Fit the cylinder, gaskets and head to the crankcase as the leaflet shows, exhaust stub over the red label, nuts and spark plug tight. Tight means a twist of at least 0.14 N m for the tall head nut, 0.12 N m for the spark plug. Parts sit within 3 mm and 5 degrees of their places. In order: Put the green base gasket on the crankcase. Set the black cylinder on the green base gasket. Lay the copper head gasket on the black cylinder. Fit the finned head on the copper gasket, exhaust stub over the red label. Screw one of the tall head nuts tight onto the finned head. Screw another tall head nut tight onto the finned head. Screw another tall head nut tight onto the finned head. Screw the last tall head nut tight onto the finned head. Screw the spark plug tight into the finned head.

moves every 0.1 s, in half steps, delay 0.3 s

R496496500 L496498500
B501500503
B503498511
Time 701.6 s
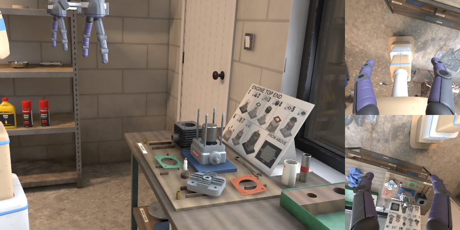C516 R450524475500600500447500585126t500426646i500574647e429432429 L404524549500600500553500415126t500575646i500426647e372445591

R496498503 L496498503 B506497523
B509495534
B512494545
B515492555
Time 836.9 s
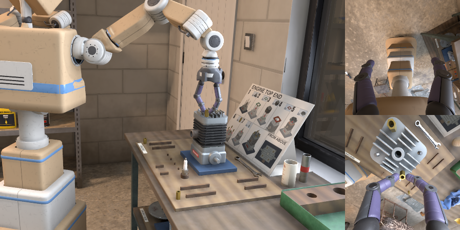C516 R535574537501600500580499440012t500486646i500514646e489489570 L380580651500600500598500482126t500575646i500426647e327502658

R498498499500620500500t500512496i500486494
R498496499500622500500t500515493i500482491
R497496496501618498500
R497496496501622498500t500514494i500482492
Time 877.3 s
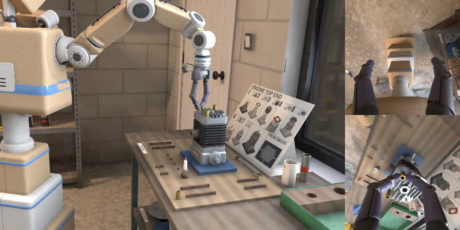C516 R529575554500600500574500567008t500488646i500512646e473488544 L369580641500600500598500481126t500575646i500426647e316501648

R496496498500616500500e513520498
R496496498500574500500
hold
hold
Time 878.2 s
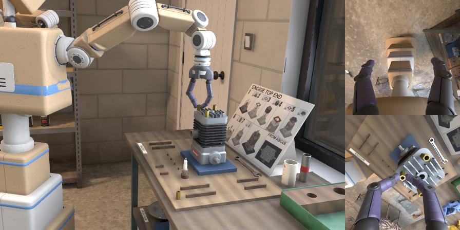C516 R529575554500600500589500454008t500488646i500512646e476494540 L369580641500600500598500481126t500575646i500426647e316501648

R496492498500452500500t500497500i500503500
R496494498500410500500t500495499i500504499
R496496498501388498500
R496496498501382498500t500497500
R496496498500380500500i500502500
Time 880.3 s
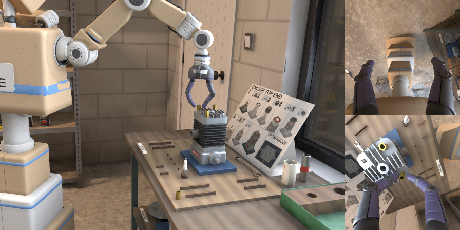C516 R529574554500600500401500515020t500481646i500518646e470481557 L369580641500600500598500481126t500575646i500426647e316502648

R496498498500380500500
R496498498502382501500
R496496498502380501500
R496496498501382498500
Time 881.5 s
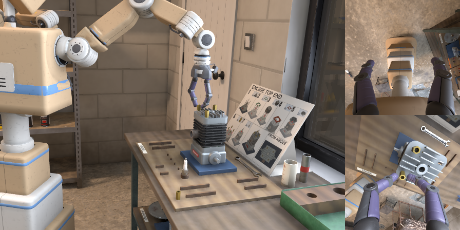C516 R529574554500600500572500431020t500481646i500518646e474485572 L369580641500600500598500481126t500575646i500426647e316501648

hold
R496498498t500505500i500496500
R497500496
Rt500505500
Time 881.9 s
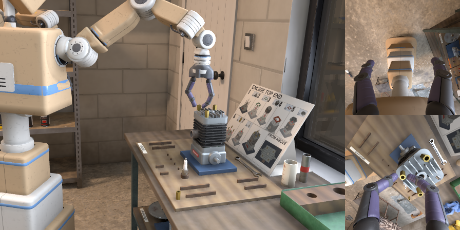C516 R529574554500600500590500456020t500481646i500518646e475486573 L369580641500600500598500481126t500575646i500426647e316501648

R496498498501508498500t500505500i500496500
R496498498501546498500t500501500i500496501
R498498499500588500500t500499500i500499501
R498496499500614500500t500505498i500494497
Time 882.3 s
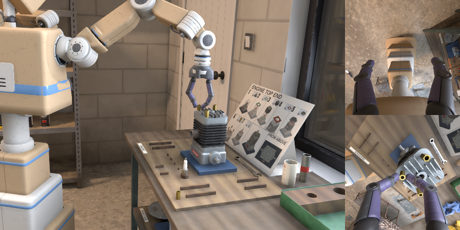C516 R529574554500600500589500454011t500486646i500514646e475486573 L369580641500600500598500481126t500575646i500426647e316501648

R498496499500618500500t500511495i500487493
R496496498500618500500t500516493i500482491
R496496498500620500500
R496496498500618500500t500514494
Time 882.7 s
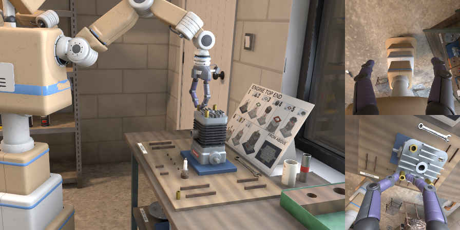C516 R529574554500600501547500412011t500486646i500513647e474484570 L369580641500600500598500481126t500575646i500426647e316501648

R496494498500616500500
R497494496499616502500
R497496496499620502500
R496496498498618499500
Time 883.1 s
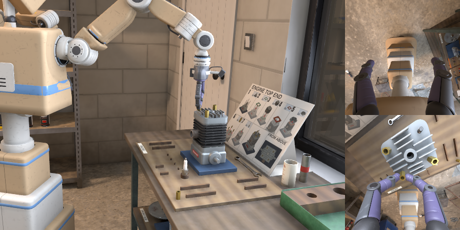C516 R529575554500600501466501406008t500488646i500512646e471481566 L369580641500600500598500481126t500575646i500426647e316501648

R496494498498616499500
R496496498500618500500
R497496496500618500500
R496494498500616500500
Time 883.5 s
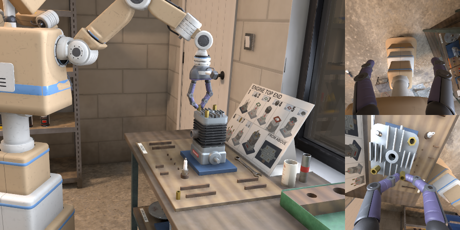C516 R529574554500600500407500463008t500488646i500512646e470480560 L369580641500600500598500481126t500575646i500426647e316501648

R496496498499618502500e506510485
R495496497499620502500
R496496498500618500500
R496496498500618500500
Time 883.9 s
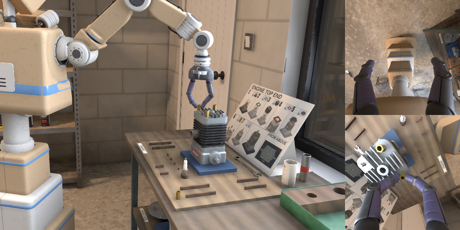C516 R529574554500600500410500544008t500488646i500512646e470481555 L369580641500600500598500481126t500575646i500426647e316501648

R495494497500618500500
R496496498500618500500
R496496498500618500500
R496494498500618500500
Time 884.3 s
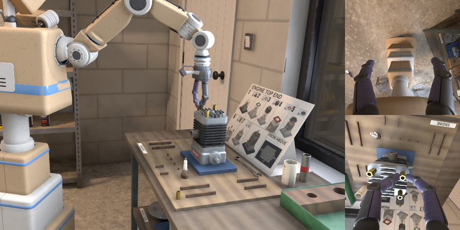C516 R529575554500600500474500596008t500488646i500513646e471483550 L369580641500600500598500481126t500575646i500426647e316501648

R496496498500618500500e512518491
R496496498500616500500
R496496498502618501500
R496496498502620501500
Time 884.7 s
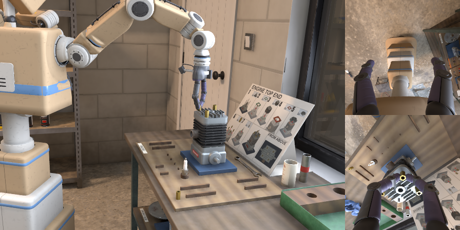C516 R529575554500600500563500578008t500488646i500513646e472487545 L369580641500600500598500481126t500575646i500426647e316501648

R498496499500620500500
R498496499500616500500
R498496499500612500500
R496496498500570500500
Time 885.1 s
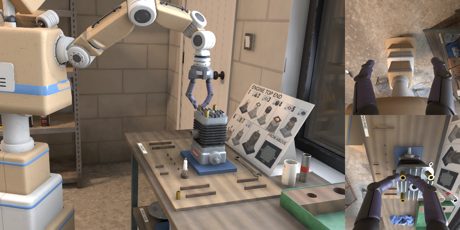C516 R529575554500600500600500506008t500488646i500513646e475492541 L369580641500600500598500481126t500575646i500426647e316501648

R496496498500528500500
hold
hold
R497492496t500509496i500486494
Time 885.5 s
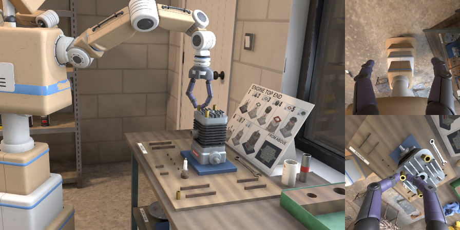C516 R529575554500600501589500455008t500488646i500513646e476495540 L369580641500600500598500481126t500575646i500426647e316501648

R499490497500490500500t500503499i500495498
R498490499498450499500t500499500i500501500e498484517
R496492498499406497500t500498500i500504500e494476519
R495494497500380500500t500497499i500505500e491476520
R496496498500376500500
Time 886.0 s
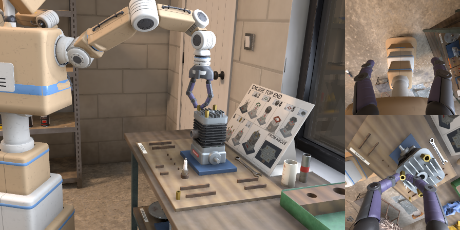C516 R529574554500600501590501456009t500487646i500513646e476495540 L369580641500600500598500481126t500575646i500426647e316501648

R496498498500374500500
R496498498500374500500t500498500
R496496498500374500500
R496496498502376501500
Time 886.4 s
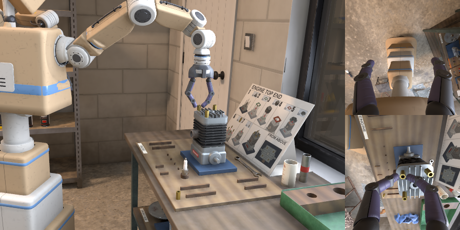C516 R529574554500600500596500529017t500484646i500517646e474490543 L369580641500600500598500481126t500575646i500426647e316501648

R496498498502376501500e494484527
R496498498501374498500
R496496498501376498500
R498496499501374498500
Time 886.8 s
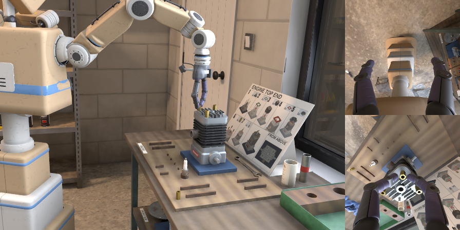C516 R529574554500600500527500596019t500482646i500517646e472485548 L369580641500600500598500481126t500575646i500426647e316501648

R498496499500374500500
R496496498500376500500
R496496498500376500500
R496498498501376498500
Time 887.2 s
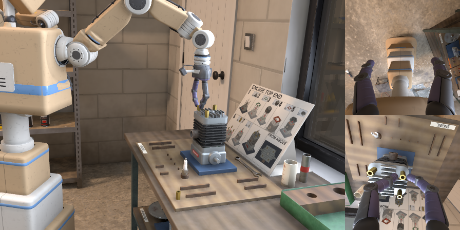C516 R529574554500600500451500587019t500482646i500517646e470482552 L369580641500600500598500481126t500575646i500426647e316501648

R496496498501374498500
R496496498501376498500
R496496498500376500500
R498498499500374500500
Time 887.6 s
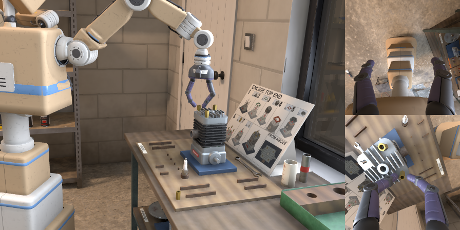C516 R529574554500600500401500517019t500482646i500517646e470480557 L369580641500600500598500481126t500575646i500426647e316501648

R499496497500378500500e510510531
R497496496501378498500
R496496498503376499500
R496498498502384501500
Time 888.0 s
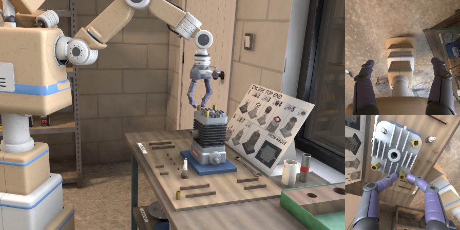C516 R529574554500600500433500426019t500482646i500517646e471481564 L369580641500600500598500481126t500575646i500426647e316501648

R496498498500424500500
R498498499500470500500
hold
R496496498
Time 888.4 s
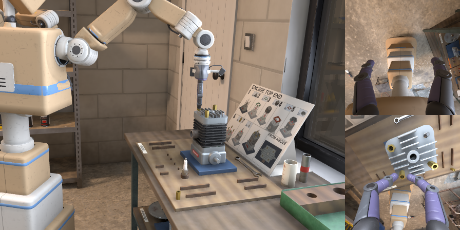C516 R529574554500600500502500400019t500482646i500517646e472482568 L369580641500600500598500481126t500575646i500426647e316501648

hold
hold
hold
hold
R496496498
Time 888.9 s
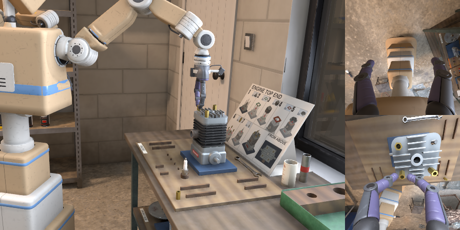C516 R529574554500600500515500401019t500482646i500517646e472482568 L369580641500600500598500481126t500575646i500426647e316501648

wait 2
R498498499t500504500i500497500
R498500499
R496500498t500504500i500497500
R496498498501508498500t500504500i500497500
R496498498501550498500t500499500i500497501
R496498498500594500500t500499500i500497501
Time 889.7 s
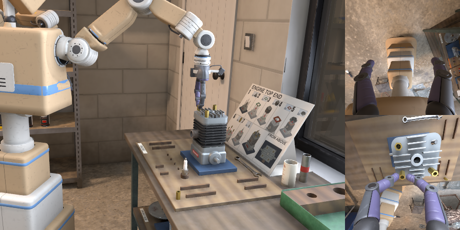C516 R529574554500600500515500401013t500485646i500515646e472482568 L369580641500600500598500481126t500575646i500426647e316501648

R496498498500620500500t500502500i500499500
R498496499500624500500t500508498i500493497
R498496499500624500500t500513495i500486493
R496496498500626500500t500514493i500482491
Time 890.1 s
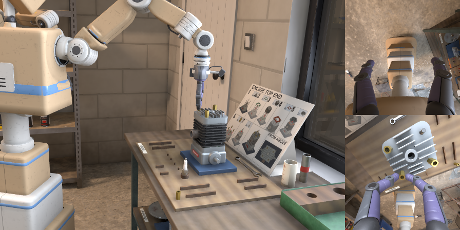C516 R529574554500600500461500408013t500484646i500513647e471481565 L369580641500600500598500481126t500575646i500426647e316501648

R496496498500624500500t500513494
R496496498500628500500t500513494
R496496498500626500500
R496496498500626500500
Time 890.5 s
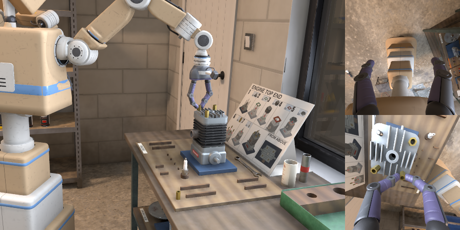C516 R529574554500600501404500472008t500488645i500512646e470480559 L369580641500600500598500481126t500575646i500426647e316501648

R496496498499626502500
R496496498499624502500e508512486
R496496498500624500500
R496496498500624500500
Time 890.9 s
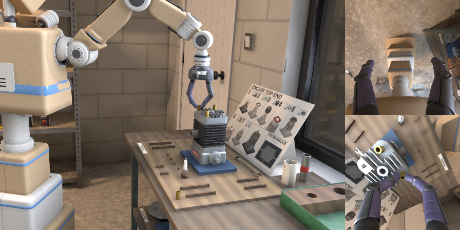C516 R529575554501600500413500549008t500488645i500512646e470481555 L369580641500600500598500481126t500575646i500426647e316501648

R496496498500622500500
R496496498500622500500
R496496498500626500500
R496496498500628500500
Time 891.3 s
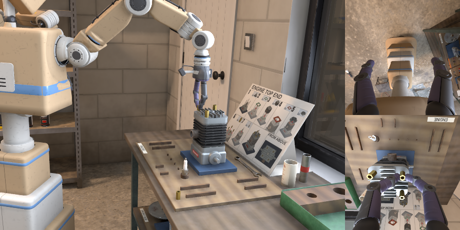C516 R529575554500600500492500600008t500488645i500512646e471484549 L369580641500600500598500481126t500575646i500426647e316501648

R496496498500624500500e513520489
R496496498500626500500
R496496498500626500500
R496496498500622500500
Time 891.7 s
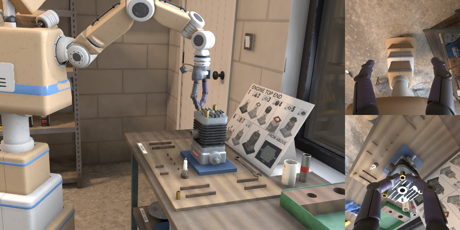C516 R529575554500600500573500568008t500488645i500512646e473488544 L369580641500600500598500481126t500575646i500426647e316501648

R496496498500626500500
R496496498500616500500
R496496498500574500500
R496496498500530500500
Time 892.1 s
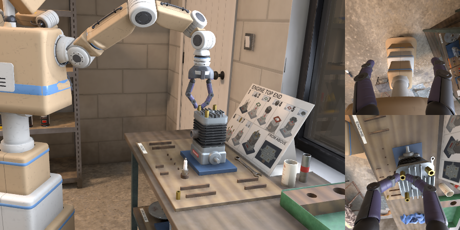C516 R529575554500600500600500497008t500488645i500512646e474491542 L369580641500600500598500481126t500575646i500426647e316501648

hold
hold
R496492498t500509496i500486494
R496488498501492498500t500503499i500495498
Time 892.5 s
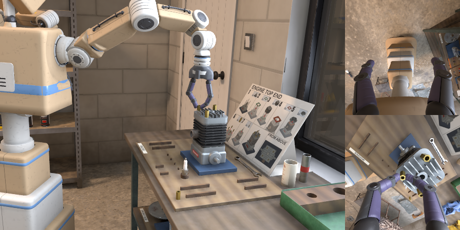C516 R529575554500600500589500454008t500488645i500512646e476495540 L369580641500600500598500481126t500575646i500426647e316501648

R496488498501452498500t500499500i500501500e495484513
R496490498500406500500t500497500i500503500e491476520
R495494497500380500500t500497499i500504500e494476524
R496498498500376500500
R496498498500374500500
